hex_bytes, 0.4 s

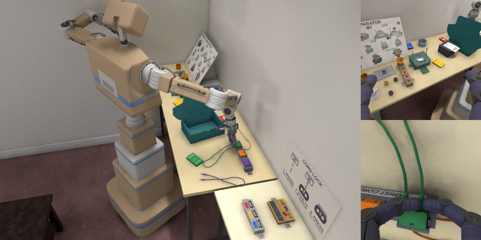R 272 1130 1153, 12 97 -19, -17 21 96, 1, tips 0 -8 130, 0 9 131. L -372 764 1869, 85 46 -26, -26 -8 -96, 126, tips 0 75 146, 0 -74 147. Base. Camera 1159, -2 63 78, 100 3 0

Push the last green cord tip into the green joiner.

83180280980380F7F8FF480080F7F28007DC7D6804801805800800800000800800800800800800800800800
